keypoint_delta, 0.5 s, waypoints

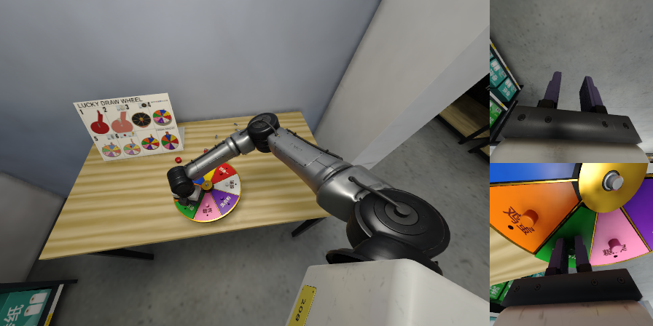R -225 666 249, -3 100 -4, 99 3 -14, 15. L -351 549 -232, 0 100 0, 100 0 -6, 34. Base. Head -56 57. Camera 737, 0 83 55, 100 0 0

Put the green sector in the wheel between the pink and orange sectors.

R498503497510502508500500509 L500500500 B500500500
